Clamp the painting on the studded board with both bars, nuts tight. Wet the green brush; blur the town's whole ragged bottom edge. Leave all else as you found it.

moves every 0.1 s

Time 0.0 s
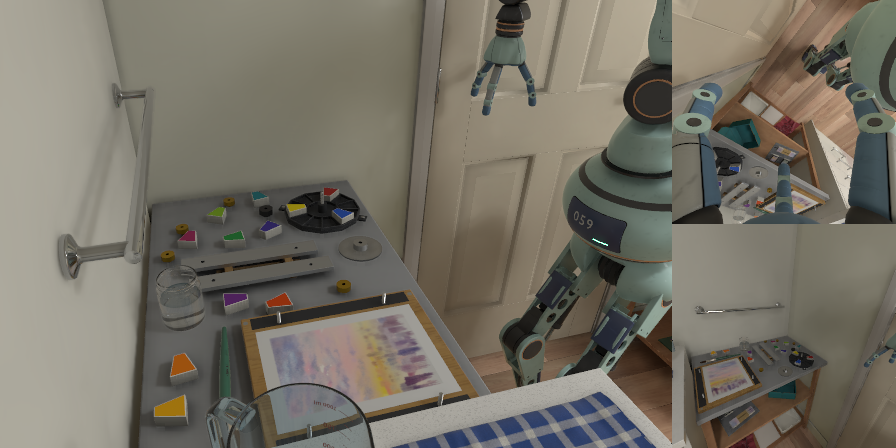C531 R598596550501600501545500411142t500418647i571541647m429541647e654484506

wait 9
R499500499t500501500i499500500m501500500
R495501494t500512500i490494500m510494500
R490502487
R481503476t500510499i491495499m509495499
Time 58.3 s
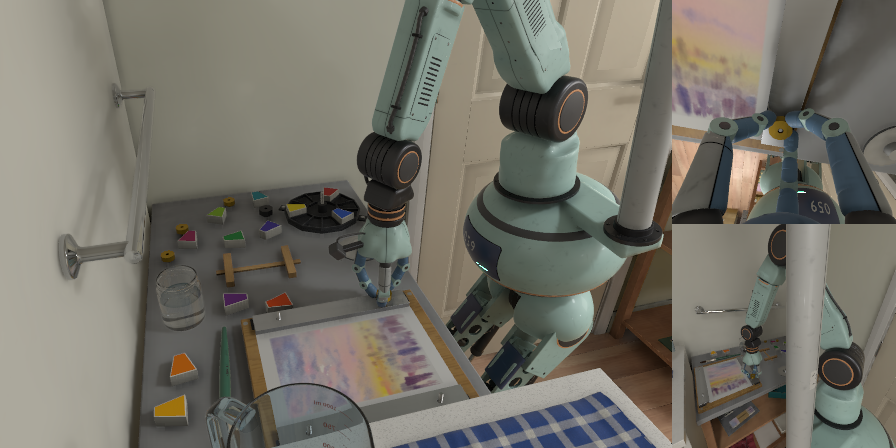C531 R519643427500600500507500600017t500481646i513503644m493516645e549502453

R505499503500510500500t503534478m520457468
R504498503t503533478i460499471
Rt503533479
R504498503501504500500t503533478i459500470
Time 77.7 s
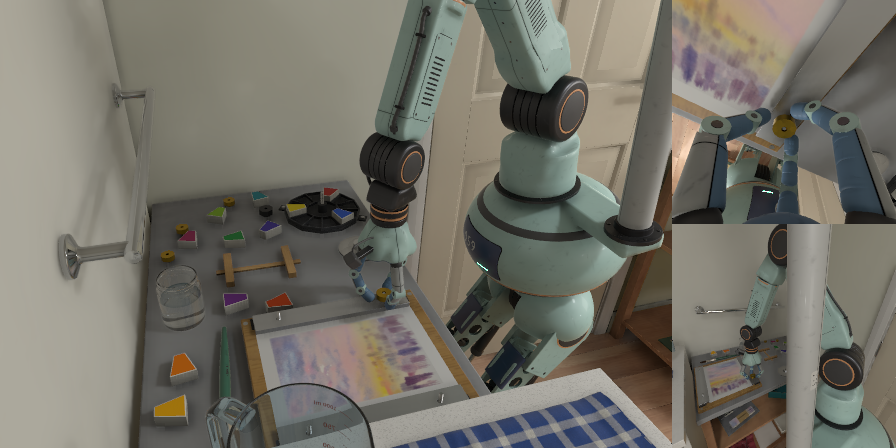C531 R520643426500600500469500595036t500473646i525506646m483519645e549502452

Rm493496501
R500499500t500501500i499504500m497496500
R500498500i500502500m499498500
R500497500
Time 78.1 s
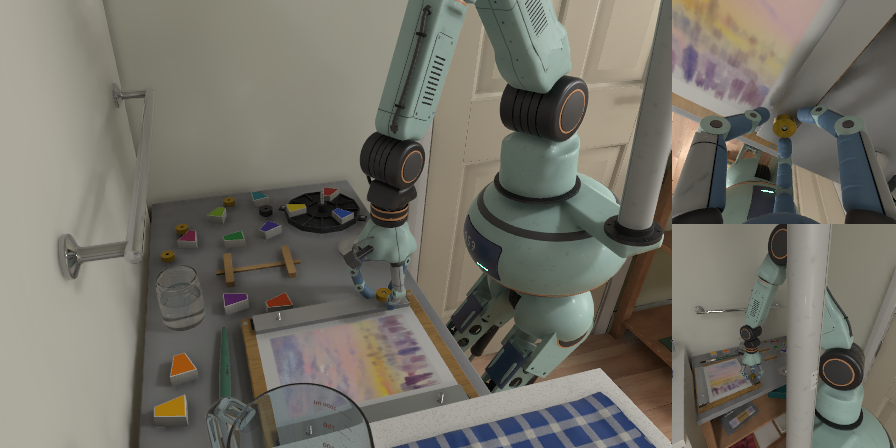C531 R521642426500600500469500595039t500473646i524513646m477515646e550502453

R500496500
R501490501
R501484503500500499500
R497484508500499499500
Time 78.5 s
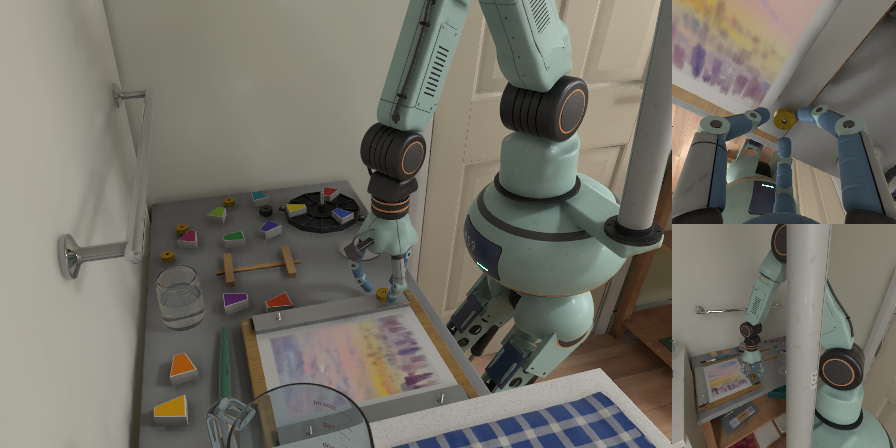C531 R521638426500600500469500595039t500473646i524513646m476514646e552499455

R490488514
R478493524501499500500
R468495534501499500500
R462497542500498500500
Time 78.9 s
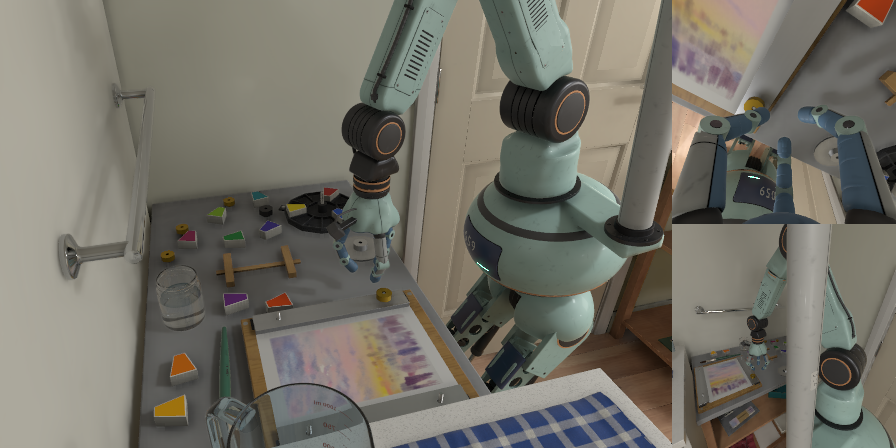C531 R514634434501600501468500595039t500473646i524513646m476514646e551498461

R459497546500498500500
R457498548500498501500
R457499548501498501500
R457500547501498501500
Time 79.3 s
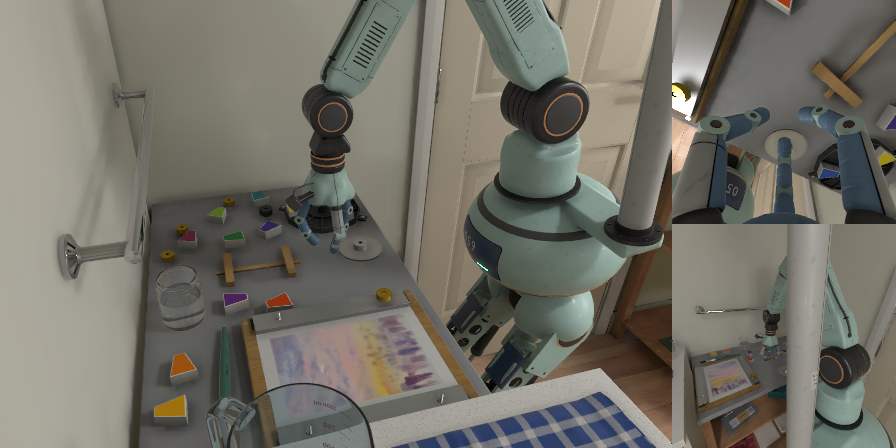C531 R497633455501600500465501594039t500473646i524513646m476514646e544501470

R456500548501497501500
R457500547
R457500547501498500500
R457501547500498500500
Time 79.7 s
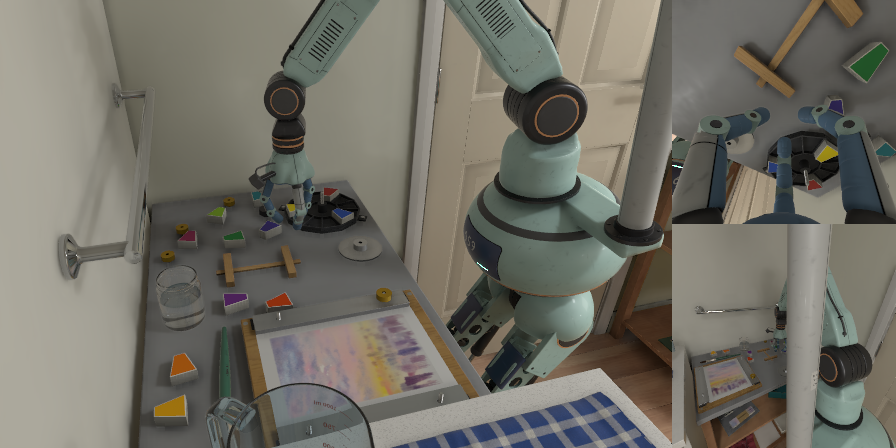C531 R476633478501600500462500592039t500473646i524513646m476514646e535507479

R457501548500498501500
R458501547501498501500
R458502547501498501500
R457503547501498501500
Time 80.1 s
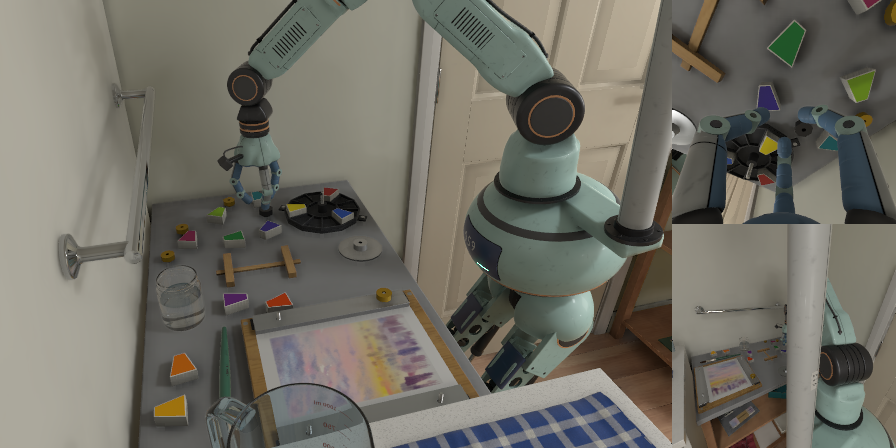C531 R457634499501600500459500591039t500473646i524513646m476514646e524518489

R458504546500498501500
R461505543500498501500
R466506538501498501500
R475507528
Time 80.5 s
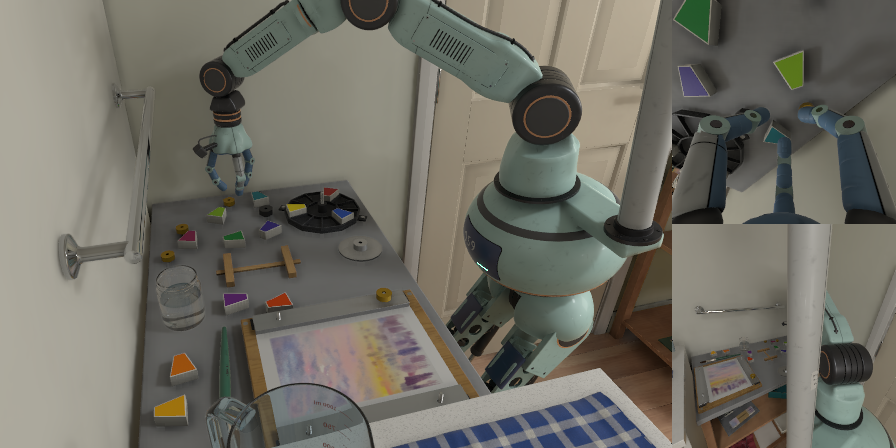C531 R442636516501600500457501590039t500473646i524513646m476514646e515534499

R484507517500499501500
R492504508
hold
hold
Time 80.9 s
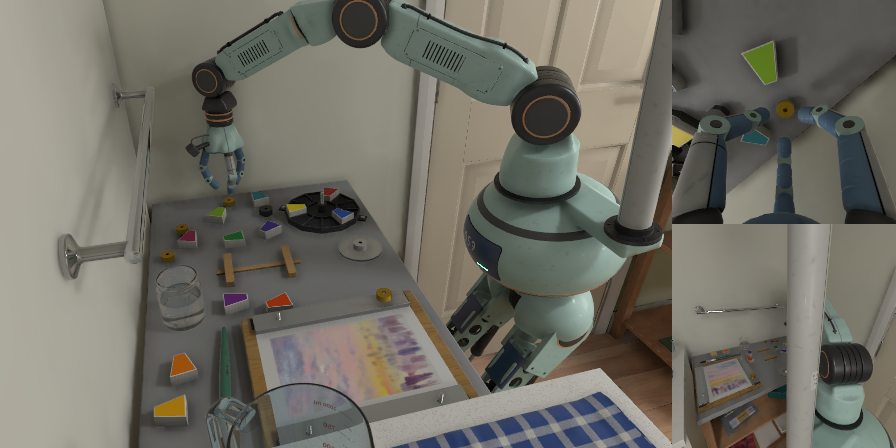C531 R436638523501600500456500590039t500473646i524513646m476514646e512540502

hold
hold
R499508500
R499517500
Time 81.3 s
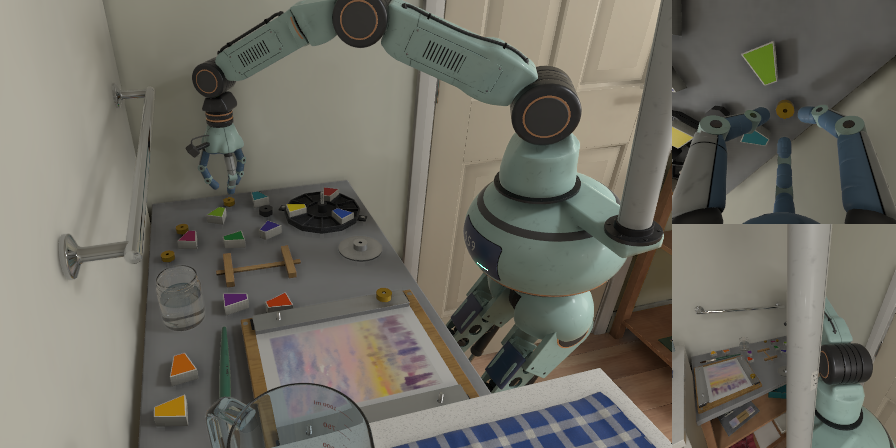C531 R436639523500600500456500590039t500473646i524513646m476514646e512541502

R499521500501500500500
R499521500
R499516500
R499511501
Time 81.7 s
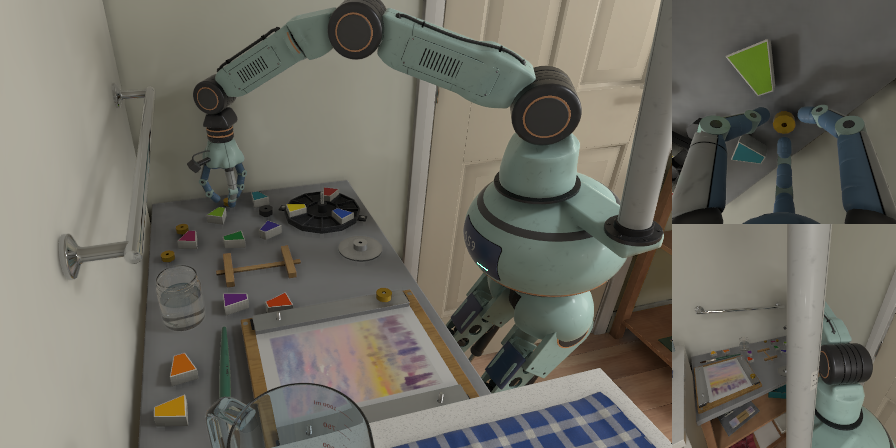C531 R436647523501600501455499590039t500473646i524513646m476514646e510546502

R500505500
hold
R500500500
hold
hold
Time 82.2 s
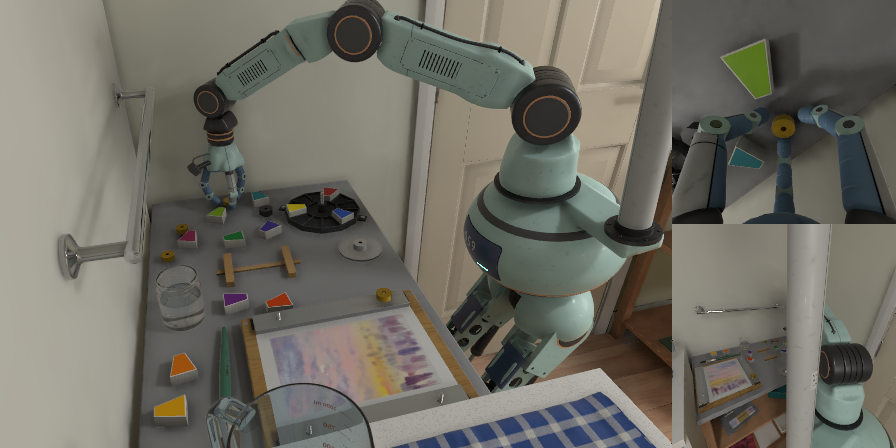C531 R435649523500600501455499590039t500473646i524513646m476514646e510546502

hold
Rt500510500i491496500m508494500
Rt500507498i490495497m509494497
Rt500503500i497499500m502498500
Rt500501501i497498501m500500501
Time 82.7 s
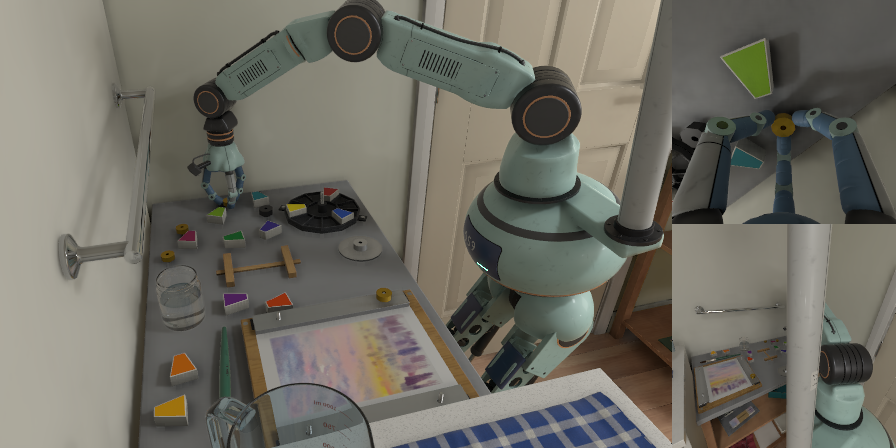C531 R435649523500600501455499590025t500479646i517510646m482510645e510546502

Rt500512495i486492493m514492493
Rt500524487i471483480m529483480
Rt500525486i471483478m530483479
Rt500521488i475485482m525485483
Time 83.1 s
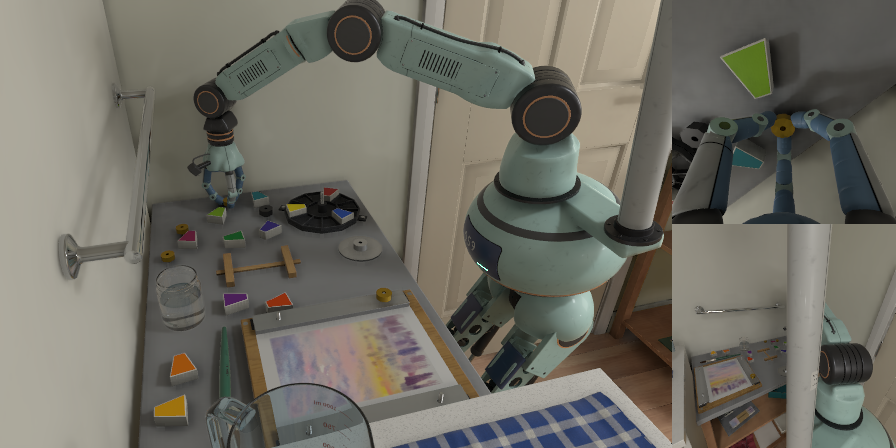C531 R435649523500600501455499590020t500482645i514509645m484510645e510546502

R500495500
R500487500500499500500t500522488i475484482m525484483
R503479495500497500500i474483481m526483482
R508474488500493500500t500523487i474483480m527483481
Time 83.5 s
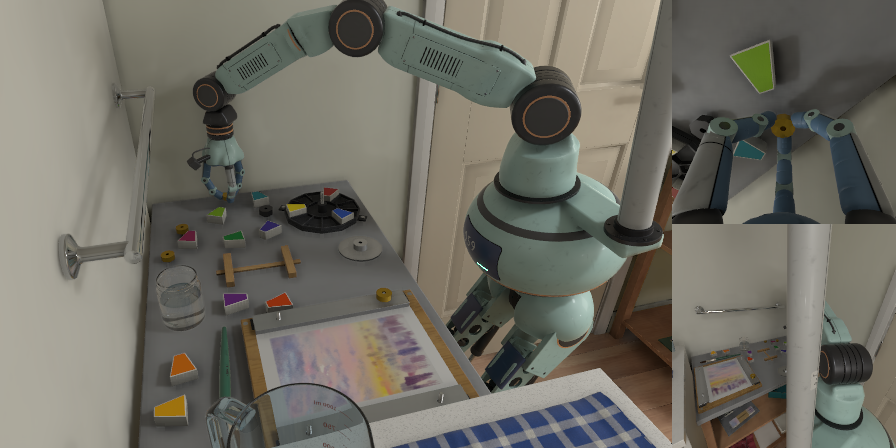C531 R436644523500600501454499589020t500482645i514509645m484510645e511543501

R516474477500487500500i473483479
R525478464500480500500t500524486i472482479m528482480
R530484454500474500500t500525486i472482478m528482479
R533487450500472500500t500526484i470481476m530481477
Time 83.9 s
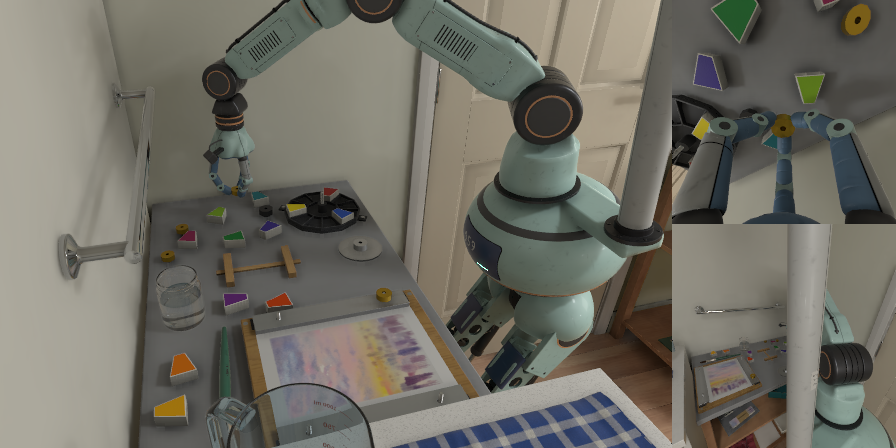C531 R445635508499600501430499572020t500482645i514509645m485510645e519526493

R534490449500472499500t500529482i467479472m533479473
R535492449500471499500t500530481i467479471m533479472
R534493448499470499500
R534493448499471499500
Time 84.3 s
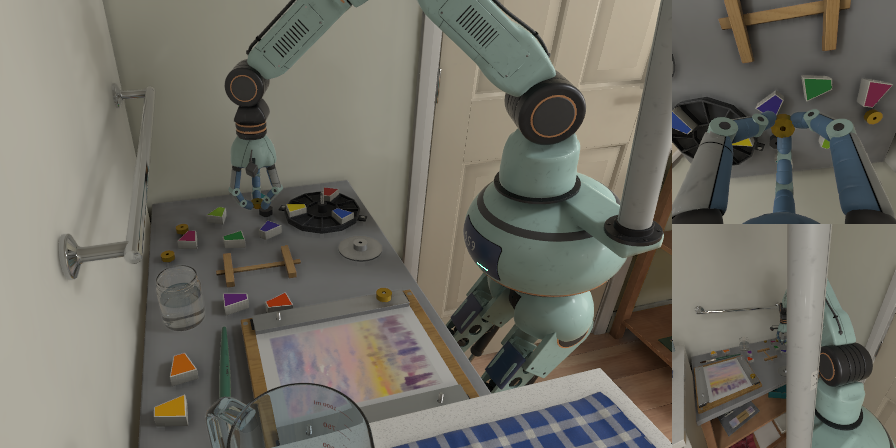C531 R460631485499600501406499535019t500482645i514509645m485510645e528513482

R535494448500471499500
R535496449500471499500
R534496449499471499500
R534496448499471499500
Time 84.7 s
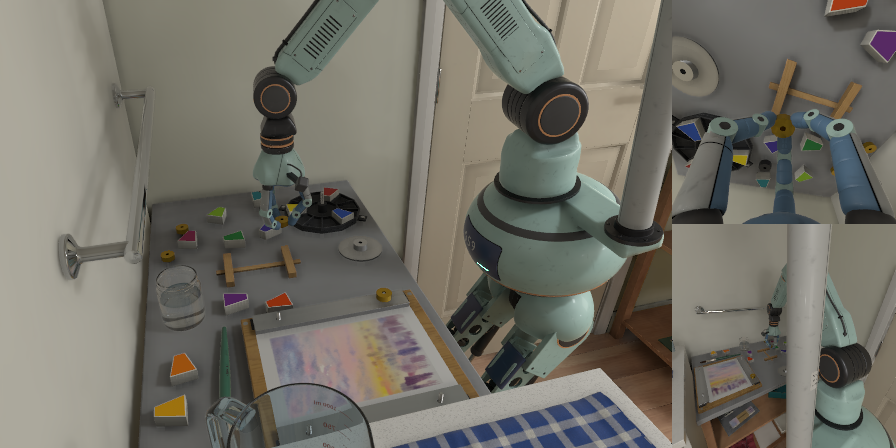C531 R475629463500600501400500492019t500482645i514509645m485510645e537505472

R535497448500471500500
R535498448500471500500
R534498448499471499500
R534498448499471499500
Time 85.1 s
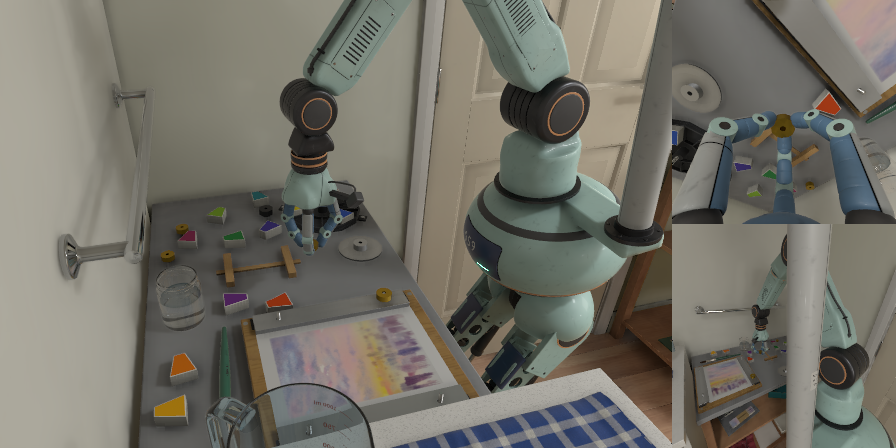C531 R488628443499600501411500454019t500482645i514509645m485510645e545501463

R535498449500471500500i468478471m532478472
R535498448500471500500
R535499448499471499500
R535500448499470499500
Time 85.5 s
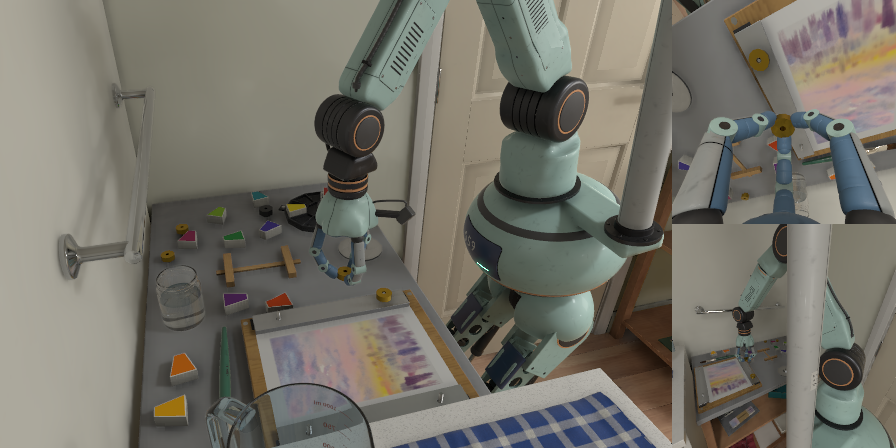C531 R503627420499600501440500420019t500482645i514509645m485509645e551500454

R534500449499471499500
R534500449499471499500
R535501448500471500500
R535501449500471500500
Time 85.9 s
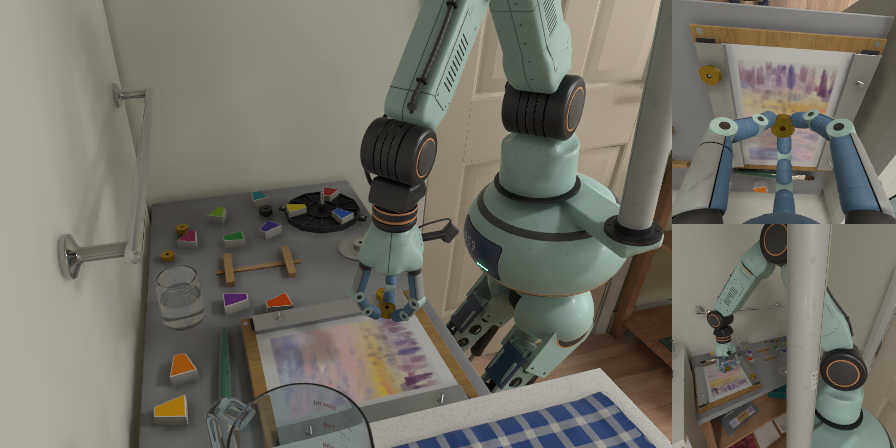C531 R520627394499600501486501401019t500482645i514509645m485509645e556502444

R533502451499473499500
R530503455499475499500
R524503464499479500500
R517504475499485500500
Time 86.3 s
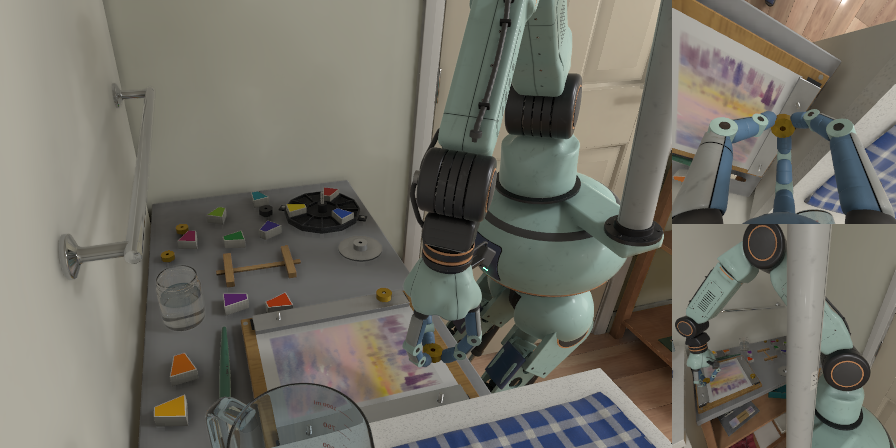C531 R533628375499600500524501403019t500482645i514509645m485509645e560507433

R509503486499492500500
hold
R500500500
R500500501
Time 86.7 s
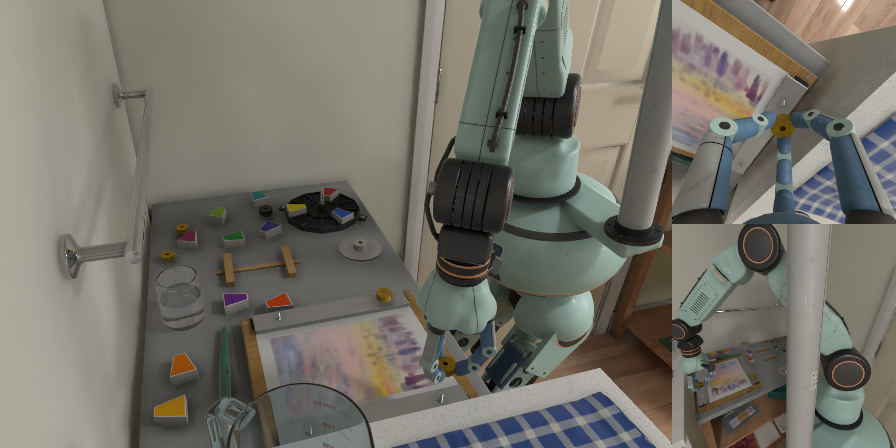C531 R535629371499600500531500405019t500482645i514509645m485509645e561508431

hold
Rt500530480i469478472m532477473
hold
hold
R500506500501500500500
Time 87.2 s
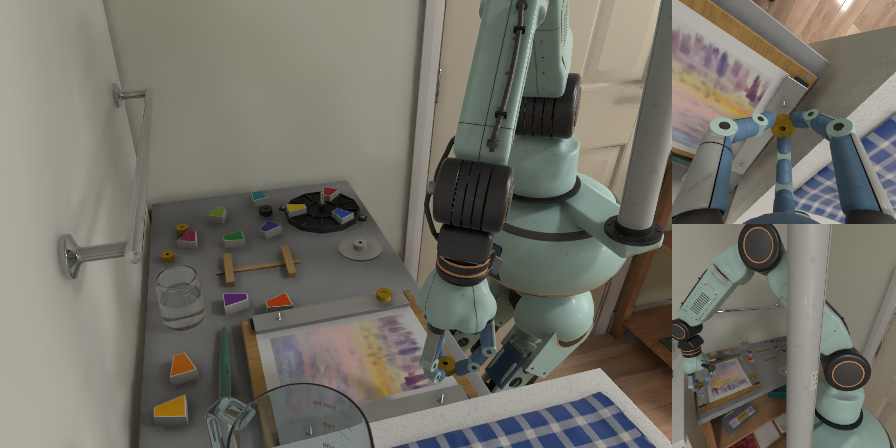C531 R535629371499600500530500405019t500482645i514508645m485509645e561508431

R500513499502500500500
R500519499502500500500
R500521499502500500500
R500517500502500500500
